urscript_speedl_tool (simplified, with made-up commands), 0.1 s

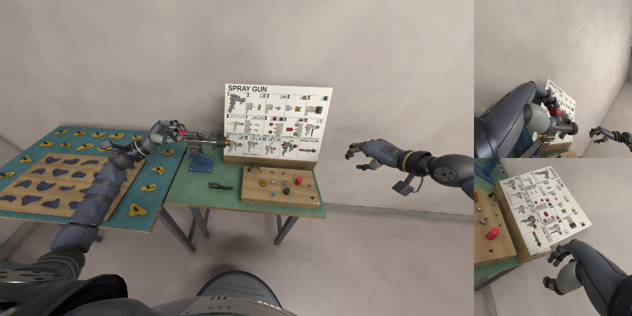R 419 422 369, 4 91 41, -51 -34 79, 30, tips 15 24 125, 24 69 126, 6 69 125, -10 40 66, -22 39 59. L -192 344 429, 100 -1 -10, -8 43 -90, 12, tips 17 -32 124, 24 -59 125, 6 -60 125, -10 -40 60, -21 -40 54. Base. Camera 1395, 0 74 67, 100 0 0

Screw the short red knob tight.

right: speedl(in_tool([0.000, 0.000, 0.000, 0.00, 0.00, 0.00]), a=5)
right: rq_move(175)
right: set_thumb([0.000, 0.000, 0.000])
right: set_index([0.000, 0.000, 0.000])
right: set_middle([0.000, 0.000, 0.000])
right: set_ring([0.000, 0.000, 0.000])
right: set_little([0.000, 0.000, 0.000])
left: speedl(in_tool([0.000, 0.000, 0.000, -0.03, 0.02, 2.17]), a=5)
left: rq_move(255)
left: set_thumb([0.010, 0.092, 0.031])
left: set_index([0.010, -0.038, 0.021])
left: set_middle([0.001, -0.049, 0.020])
left: set_ring([0.000, 0.000, 0.012])
left: set_little([-0.006, 0.002, 0.010])
set_base([-0.002, 0.000, 0.01])
